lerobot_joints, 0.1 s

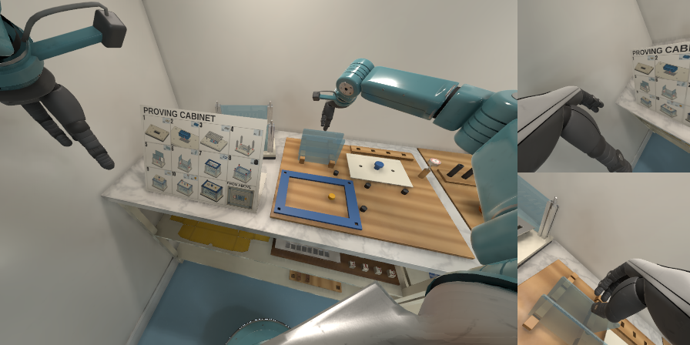R joints 103 63 -94 82 61 -69 60, 603 -482 168, 0 0 -100, 82 -57 0, 11, tips 15 34 124, 24 60 125, 6 60 126. L joints 150 27 -111 112 99 -92 110, 458 140 343, 0 0 -100, -82 -57 0, 96, tips 15 12 123, 21 -106 124, 4 -106 125. Torso joints 274. Base. Head -22 46. Camera 156 -30 510, 65 -26 -72, -37 -93 0
{"right_j1.pos": 103.1, "right_j2.pos": 63.4, "right_j3.pos": -94.2, "right_j4.pos": 82.2, "right_j5.pos": 60.6, "right_j6.pos": -68.8, "right_j7.pos": 59.6, "right_grip.pos": 12, "right_thumb_x.pos": 15.2, "right_thumb_y.pos": 33.6, "right_thumb_z.pos": 124.2, "right_index_x.pos": 24.1, "right_index_y.pos": 60.0, "right_index_z.pos": 125.0, "right_middle_x.pos": 6.1, "right_middle_y.pos": 60.1, "right_middle_z.pos": 125.6, "left_j1.pos": 150.0, "left_j2.pos": 26.5, "left_j3.pos": -111.2, "left_j4.pos": 111.8, "left_j5.pos": 98.7, "left_j6.pos": -92.5, "left_j7.pos": 109.8, "left_grip.pos": 100, "left_thumb_x.pos": 15.2, "left_thumb_y.pos": 12.3, "left_thumb_z.pos": 123.0, "left_index_x.pos": 21.1, "left_index_y.pos": -105.6, "left_index_z.pos": 124.2, "left_middle_x.pos": 4.1, "left_middle_y.pos": -106.2, "left_middle_z.pos": 125.3, "t1.pos": 273.9, "forward.pos": 0.0, "left.pos": 0.0, "turn_left.pos": 0.0, "pan.pos": -21.8, "tilt.pos": 45.7}

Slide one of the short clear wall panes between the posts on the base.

{"right_j1.pos": 102.3, "right_j2.pos": 63.3, "right_j3.pos": -94.3, "right_j4.pos": 82.2, "right_j5.pos": 60.2, "right_j6.pos": -68.1, "right_j7.pos": 60.1, "right_grip.pos": 12, "right_thumb_x.pos": 15.2, "right_thumb_y.pos": 33.2, "right_thumb_z.pos": 124.6, "right_index_x.pos": 23.5, "right_index_y.pos": 59.7, "right_index_z.pos": 125.4, "right_middle_x.pos": 6.1, "right_middle_y.pos": 60.3, "right_middle_z.pos": 125.7, "left_j1.pos": 150.0, "left_j2.pos": 26.5, "left_j3.pos": -111.3, "left_j4.pos": 111.8, "left_j5.pos": 98.7, "left_j6.pos": -92.5, "left_j7.pos": 109.8, "left_grip.pos": 100, "left_thumb_x.pos": 15.1, "left_thumb_y.pos": 12.0, "left_thumb_z.pos": 123.1, "left_index_x.pos": 21.0, "left_index_y.pos": -105.5, "left_index_z.pos": 124.3, "left_middle_x.pos": 4.1, "left_middle_y.pos": -106.2, "left_middle_z.pos": 125.3, "t1.pos": 273.9, "forward.pos": 0.2, "left.pos": 0.1, "turn_left.pos": 0.0, "pan.pos": -21.8, "tilt.pos": 45.7}
